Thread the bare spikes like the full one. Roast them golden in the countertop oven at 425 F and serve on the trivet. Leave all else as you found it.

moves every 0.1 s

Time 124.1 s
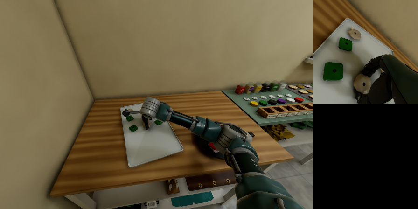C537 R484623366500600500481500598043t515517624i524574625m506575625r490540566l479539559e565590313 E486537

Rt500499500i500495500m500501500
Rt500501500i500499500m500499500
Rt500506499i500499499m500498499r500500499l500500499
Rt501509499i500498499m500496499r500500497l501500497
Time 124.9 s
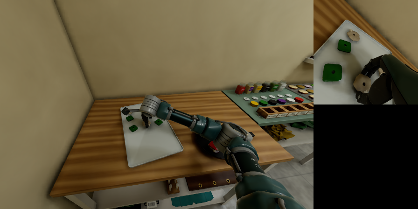C537 R484620366500600500481500598040t515519624i524573625m506574625r490540562l479539556e565589313 E486537

R520468493r500500497l500501498e518483499
R535472488
R547479484500501500500r500501498l500501498
R551485482
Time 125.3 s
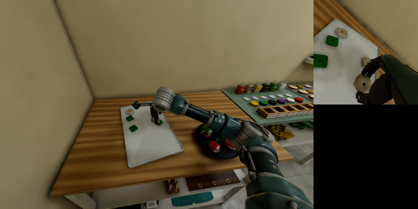C537 R500609361500600501482499598040t515519624i523572625m506574625r490541559l478541553e577583310 E486537

R552489482
R551490482r500501499l500501499
R551489482499501500500
R551489482
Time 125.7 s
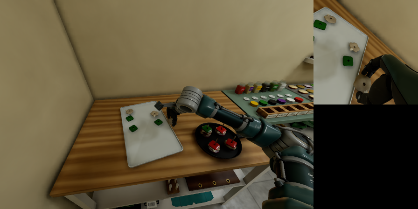C537 R521604354500600500482500598039t515519624i523572625m506574625r490542558l478541552e596578297 E486537

R552489483
R552490482
R552491482
R552492482500501500500
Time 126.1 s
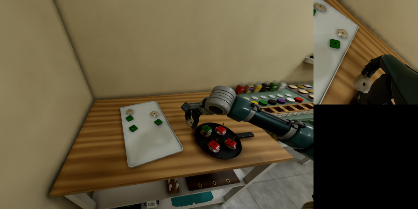C537 R542601347500600500483500598039t515519624i523572625m506574625r490542558l478542552e612568278 E486537

R553495482
R553497482
R553499482e512461442
R553500482500501500500e506467445
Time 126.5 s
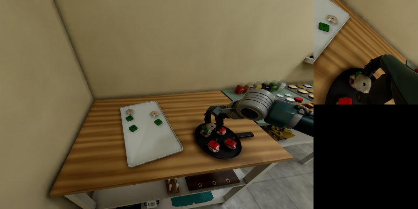C537 R564600340500600500483500599039t515519624i523572625m506573625r490542558l478542552e620551255 E486537

R552501482
R550501482
R541501485
R530500489
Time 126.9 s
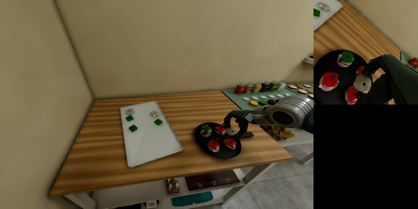C537 R583600334500600500484500599039t515519624i523572625m506573625r490542558l478542552e619540236 E486537

R515500495
R505500498499501499500
hold
hold
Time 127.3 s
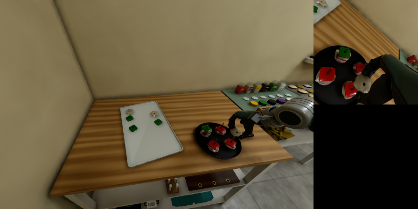C537 R586600333500600499485501599039t515519624i523572625m506573625r490542558l478542552e619539233 E486537

hold
hold
R499505500
R499510500
R499513499
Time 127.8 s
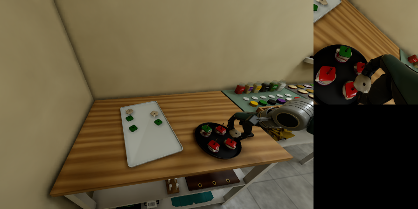C537 R586603333500600500485501599039t515519624i523572625m506573625r490542558l478542552e619539234 E486537

R499512499
R498513499
R499516499
R499521500
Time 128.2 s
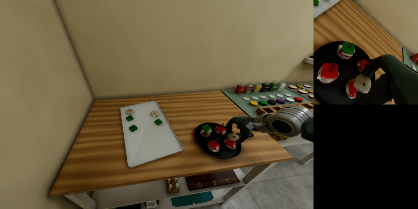C537 R586609333500600499485501599039t515518624i523572625m506573625r490542558l478542552e619539236 E486537

R499522500
R499515499
R499506499
hold
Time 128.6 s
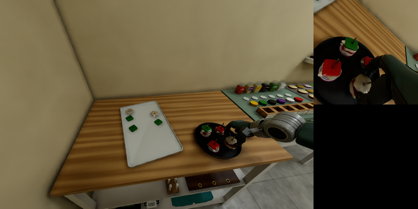C537 R586614333500600499485501599039t515518624i523572625m506573625r490542558l478542552e619540237 E486537

hold
R499499500t500504500i500499500m500499500
R499496500t500499500i500499500m500499500
R499484500i500501500m500501500
R497471500t500499500i500502500m500502500
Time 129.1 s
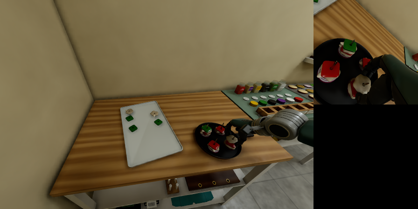C537 R586610333501600499485501599042t515516624i523572625m506573625r490542558l478542552e619540237 E486537

R488464505t500498500i500503500m500503500
R476466510500502500500t500498500i500503500m500503500
R462479517500503500500t500495500i500508500m500507500r500500502l500500502
R454492521500504500500l501497503
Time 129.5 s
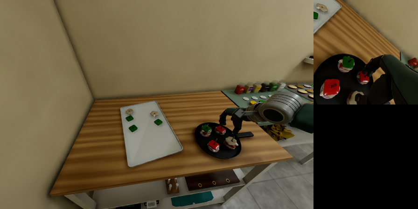C537 R575599338501600500488500599051t515513624i523578626m506579625r490542559l478541553e620542242 E486537

R449499523500505500500r500497504l501498504
R449500523500505500500t500499500r500497504l500499502
R449501523501504500500l500500502
R449502523501504500500r500500502l500500502
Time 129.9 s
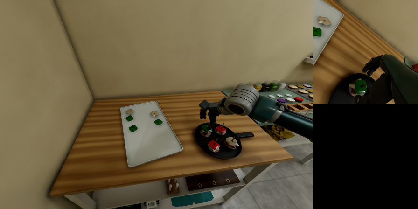C537 R555600348500600500494500600056t515511624i523582625m506582625r490539563l478539556e618558264 E486537

R449503522501505500500e473539559
R449503522500505500500r500501501l500500502e466535557
R449504521500504499500r500501501e462529553
R449507521500504499500r500501501
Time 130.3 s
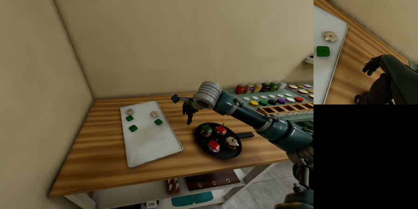C537 R537601356500600499500501600056t515511624i523582625m506582625r490540564l478539559e605573288 E486537

R450507521501504499500r500501502l501500501
R450507521501504500500
R450507521501504500500
R450507521500505500500
